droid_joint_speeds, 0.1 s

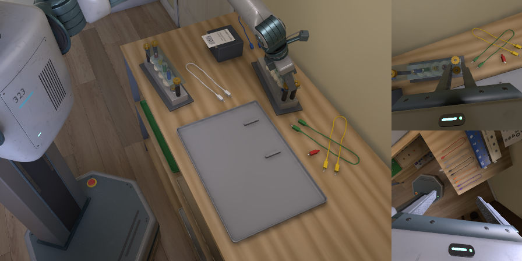R joints 22 131 -9 118 131 -87 15, 332 -501 1228, 0 0 -100, 0 -100 0, 128. L joints 98 53 -113 94 -112 66 78, 713 439 904, 36 21 -91, 49 -87 -1, 28. Torso joints 700. Base. Camera 643 -458 1789, -17 57 -80, 97 26 -2

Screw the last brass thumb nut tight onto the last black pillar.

[0.02, 0.00, -0.01, 0.01, 0.00, 0.00, 0.00, 0.00, 0.03, 0.12, 0.00, 0.28, -0.10, 0.08, 0.16, 0.79, 0.000, 0.001, -0.001, -0.01]
